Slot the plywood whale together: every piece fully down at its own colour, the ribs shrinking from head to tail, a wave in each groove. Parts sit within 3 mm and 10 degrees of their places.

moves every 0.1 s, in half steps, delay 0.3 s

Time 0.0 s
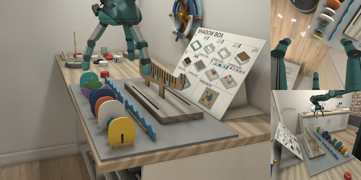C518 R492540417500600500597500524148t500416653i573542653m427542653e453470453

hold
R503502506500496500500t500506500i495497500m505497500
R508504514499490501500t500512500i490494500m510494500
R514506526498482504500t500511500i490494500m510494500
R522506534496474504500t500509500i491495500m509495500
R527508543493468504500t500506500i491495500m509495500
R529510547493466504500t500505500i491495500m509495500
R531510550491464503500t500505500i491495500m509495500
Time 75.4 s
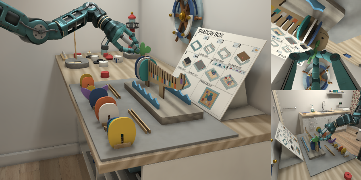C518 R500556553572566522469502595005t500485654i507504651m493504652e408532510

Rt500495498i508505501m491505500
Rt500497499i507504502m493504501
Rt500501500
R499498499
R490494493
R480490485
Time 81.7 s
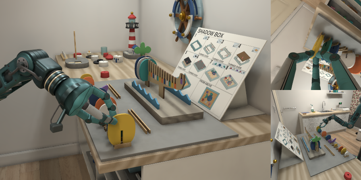C518 R484576422573564525467500594001t500487652i506503650m494503650e381567448

R515444591
R516460601
R515472605
R513478606
R512482608
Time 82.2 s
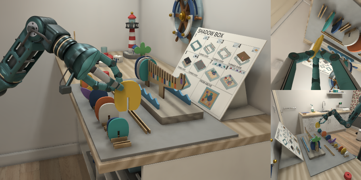C518 R489558436573564525467500595001t500487652i506503650m495503650e392564450

R512482608
R513484609
R515482608
R513482606
R513482606
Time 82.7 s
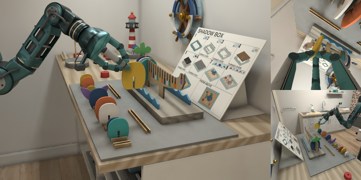C518 R492552465573564525468500595001t500487652i506503650m495503650e398561462

R512484608
R512484608
R512482608
R516482606
R519484606
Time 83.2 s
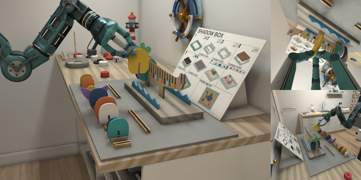C518 R496547494573564525467500595001t500487652i506503650m495503650e404555477

R525488598
R531492584
R531498561
R529502536
R520502515
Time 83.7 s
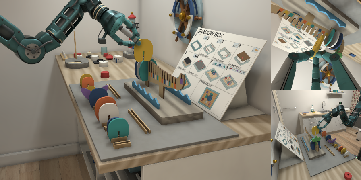C518 R502543522573564525467500595001t500487652i506503650m495503650e410544493

R510500502
hold
hold
hold
R499506501499500501500
